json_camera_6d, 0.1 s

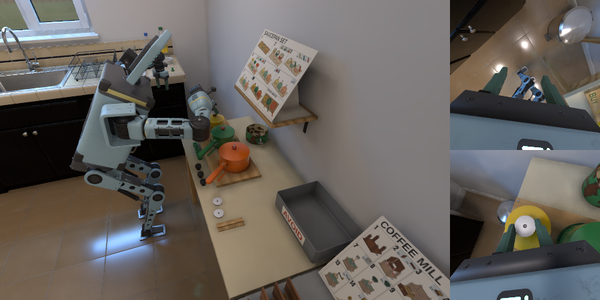R -70 -247 1460, 41 37 84, 74 40 -53, 40. L -453 -460 1680, 0 79 62, 86 31 -40, 70. Base. Camera 1602, -1 -79 -62
{"right": {"position": [-0.070, -0.247, 1.460], "rotation": [0.530, -0.841, 0.110, 0.745, 0.399, -0.535], "gripper": 0.040}, "left": {"position": [-0.453, -0.460, 1.680], "rotation": [0.503, -0.532, 0.681, 0.864, 0.311, -0.396], "gripper": 0.070}, "base": [0.000, 0.000, 0.000]}

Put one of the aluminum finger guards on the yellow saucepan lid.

{"right": {"position": [-0.070, -0.243, 1.463], "rotation": [0.531, -0.840, 0.110, 0.744, 0.400, -0.535], "gripper": 0.030}, "left": {"position": [-0.453, -0.460, 1.680], "rotation": [0.503, -0.532, 0.681, 0.864, 0.311, -0.396], "gripper": 0.070}, "base": [0.000, 0.000, 0.000]}
